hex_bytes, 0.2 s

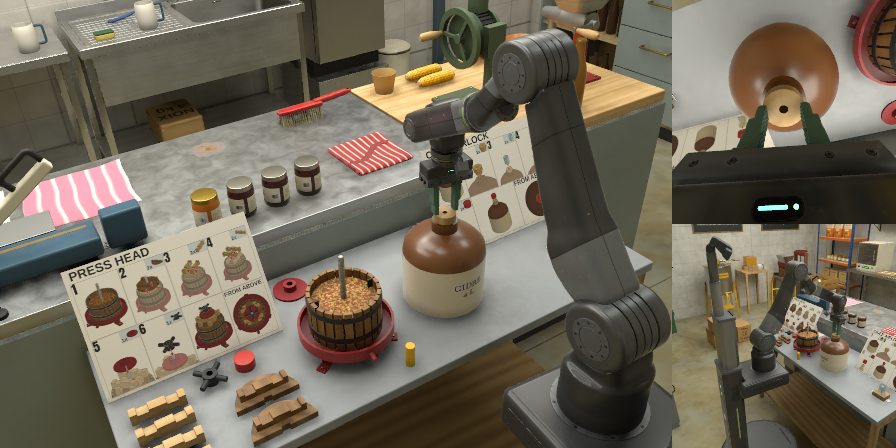R 198 808 1270, 0 100 -1, -95 0 -32, 38. Base. Camera 1828, -4 55 83, 100 7 0

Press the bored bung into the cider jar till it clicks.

8027F6814800800800A6A800800800
